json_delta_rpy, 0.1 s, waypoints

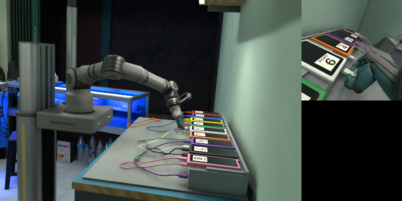R 575 -48 924, 43 -3 -90, -5 -100 1, 3, tips 15 27 90, 15 48 92, 5 37 54. Base. Camera 612 -1247 1250, -16 97 -17, 98 17 6

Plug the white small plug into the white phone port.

{"arm": {"position": {"x": 5.5, "y": -0.3, "z": -0.3}, "rotation": {"roll": 0.1, "pitch": -0.3, "yaw": 0.1}, "grip": 0.00, "thumb": {"thumb_x": 0.6, "thumb_y": 3.3, "thumb_z": -1.2}, "index": {"index_x": 0.7, "index_y": -4.1, "index_z": -2.1}, "middle": {"middle_x": 0.0, "middle_y": 0.1, "middle_z": -0.5}}, "base": {"forward": 0.0, "left": 0.4, "turn_left": 0.0}}
